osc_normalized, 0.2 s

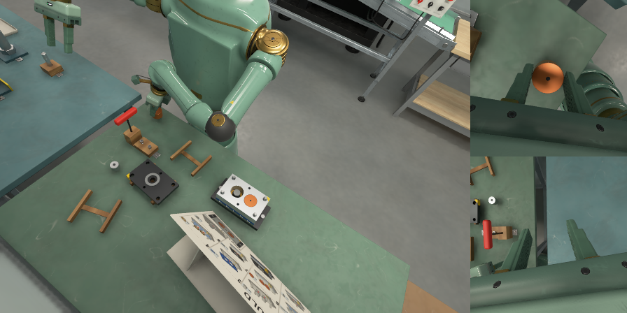R 465 -273 310, 46 8 -88, 18 -98 0, 51. L 315 -80 52, 7 -25 -97, -96 -29 0, 44. Base. Camera 772 482 798, -52 -20 -83, -54 83 14

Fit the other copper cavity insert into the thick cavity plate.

[0.000, 0.000, 0.000, 0.000, 0.000, 0.000, 0.08, 0.046, 0.174, 0.130, 0.000, 0.001, 0.131, 0.39, 0.000, 0.000, 0.000]
